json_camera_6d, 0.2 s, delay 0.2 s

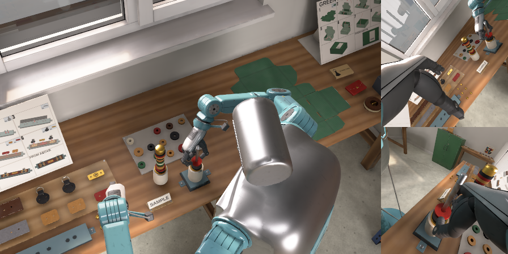R 22 130 1685, 17 80 58, -83 43 -36, 21, tips 17 22 107, 17 70 108, 6 45 63. L -201 236 1306, -5 59 81, 22 79 -57, 96, tips 15 12 123, 21 -106 124, 4 -106 125. Base. Camera 1558, 4 -59 -81
{"right": {"position": [0.022, 0.130, 1.685], "rotation": [0.535, 0.424, -0.731, -0.829, 0.432, -0.355], "gripper": 0.021, "thumb": [0.017, 0.022, 0.107], "index": [0.017, 0.070, 0.108], "middle": [0.006, 0.045, 0.063]}, "left": {"position": [-0.201, 0.236, 1.306], "rotation": [0.974, -0.155, 0.168, 0.224, 0.794, -0.565], "gripper": 0.096, "thumb": [0.015, 0.012, 0.123], "index": [0.021, -0.106, 0.124], "middle": [0.004, -0.106, 0.125]}, "base": [0.000, 0.000, 0.000]}

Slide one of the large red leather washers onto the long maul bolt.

{"right": {"position": [0.021, 0.139, 1.697], "rotation": [0.535, 0.428, -0.729, -0.829, 0.431, -0.356], "gripper": 0.005, "thumb": [0.017, 0.027, 0.105], "index": [0.018, 0.063, 0.106], "middle": [0.006, 0.045, 0.063]}, "left": {"position": [-0.201, 0.236, 1.306], "rotation": [0.974, -0.155, 0.168, 0.224, 0.794, -0.566], "gripper": 0.096, "thumb": [0.015, 0.012, 0.123], "index": [0.021, -0.106, 0.124], "middle": [0.004, -0.106, 0.125]}, "base": [0.000, 0.000, 0.000]}
